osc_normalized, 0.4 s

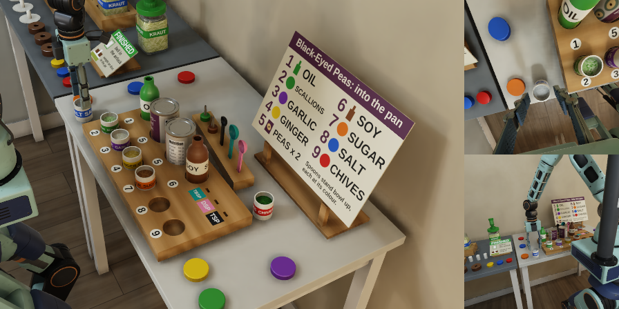R 320 308 78, 0 0 -100, -1 -100 0, 60. Base. Camera 21 -940 951, 41 64 -65, 86 -50 5

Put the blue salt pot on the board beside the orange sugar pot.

[-0.001, -0.001, -0.136, 0.000, 0.000, 0.000, 0.40, 0.000, 0.000, 0.000]
